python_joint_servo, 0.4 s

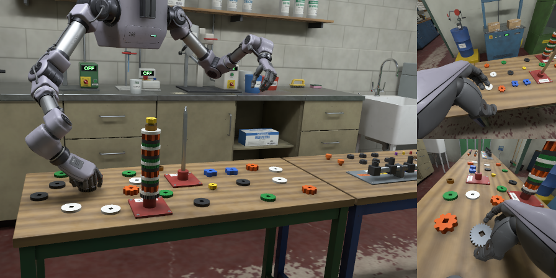R joints 2 42 62 88 -76 -60, 332 -466 18, -31 33 -89, 79 61 -5, 42, tips 15 7 124, 24 85 126, 5 44 74, -11 40 66, -27 38 60. L joints 13 45 115 73 -82 16, 482 317 322, -18 -42 -89, -95 31 5, 45, tips 15 -17 124, 23 -77 125, 5 -77 125, -11 -40 66, -27 -38 59. Torso joints 622. Base. Camera 1377 -1170 493, -60 77 -24, 78 62 6
right.servo_j([0.040, 0.728, 1.083, 1.542, -1.323, -1.045])
right.gripper.move(0.042)
right.move_thumb(0.015, 0.007, 0.124)
right.move_index(0.024, 0.085, 0.126)
right.move_middle(0.005, 0.044, 0.074)
right.move_ring(-0.011, 0.040, 0.066)
right.move_little(-0.027, 0.038, 0.060)
left.servo_j([0.228, 0.784, 2.014, 1.266, -1.440, 0.287])
left.gripper.move(0.045)
left.move_thumb(0.015, -0.017, 0.124)
left.move_index(0.023, -0.077, 0.125)
left.move_middle(0.005, -0.077, 0.125)
left.move_ring(-0.011, -0.040, 0.066)
left.move_little(-0.027, -0.038, 0.059)
torso.move(0.622)
base.move(0.000, 0.000, 0.000)

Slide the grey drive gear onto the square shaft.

right.servo_j([0.058, 0.713, 1.046, 1.529, -1.325, -1.069])
right.move_middle(0.005, 0.044, 0.075)
right.move_ring(-0.011, 0.040, 0.067)
right.move_little(-0.027, 0.037, 0.060)
left.move_ring(-0.012, -0.040, 0.066)
